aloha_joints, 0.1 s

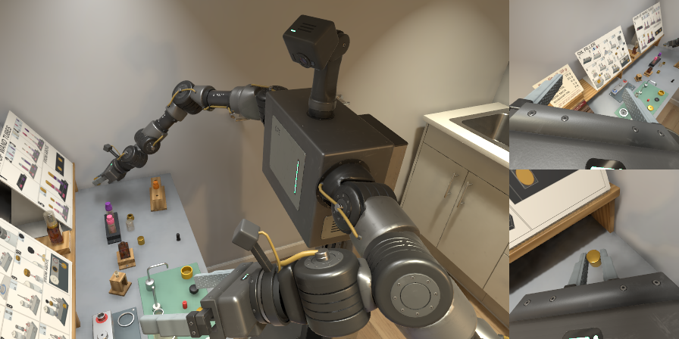R joints 76 56 -123 70 -1 -27 -59, 676 -605 110, 76 -29 -58, -36 -93 0, 23. L joints 13 84 37 128 -68 15 -94, 452 410 558, 77 -49 -42, -63 -69 -36, 110. Torso joints 851. Base. Camera 464 736 978, -27 -79 -55, -95 30 3
[0.234, 1.471, 0.653, 2.232, -1.182, 0.257, -1.640, 1.00, 1.328, 0.980, -2.144, 1.213, -0.012, -0.465, -1.032, 0.21, 0.851, 0.000, 0.000, 0.000]

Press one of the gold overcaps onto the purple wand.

[0.233, 1.468, 0.652, 2.235, -1.183, 0.254, -1.640, 1.00, 1.369, 1.048, -2.126, 1.419, 0.009, -0.513, -1.162, 0.00, 0.852, 0.000, 0.000, 0.000]
